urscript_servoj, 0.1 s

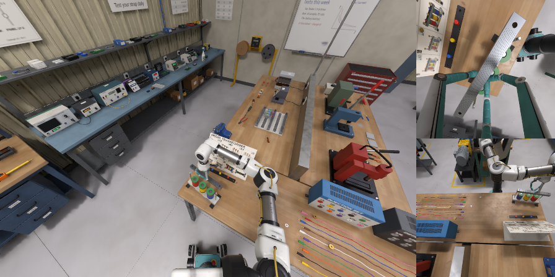R joints 84 20 -80 81 -97 97 100, 544 14 211, 0 0 -100, -77 64 0, 17, tips 0 -27 199, 5 7 196, -5 7 196. Torso joints 491. Base. Camera 62 -7 1136, 68 -1 -73, -2 -100 0
servoj([1.4699, 0.3560, -1.4042, 1.4185, -1.6914, 1.6875, 1.7425])
rq_move(230)
set_thumb([0.000, -0.027, 0.199])
set_index([0.005, 0.007, 0.196])
set_middle([-0.005, 0.007, 0.196])
set_torso([0.491])
set_base([0.000, 0.000, 0.0000])

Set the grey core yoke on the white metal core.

servoj([1.4720, 0.3437, -1.4043, 1.4489, -1.6909, 1.6936, 1.7845])
rq_move(216)
set_thumb([0.000, 0.016, 0.181])
set_index([-0.002, -0.022, 0.186])
set_middle([0.003, -0.022, 0.186])
set_base([0.000, 0.000, -0.0001])
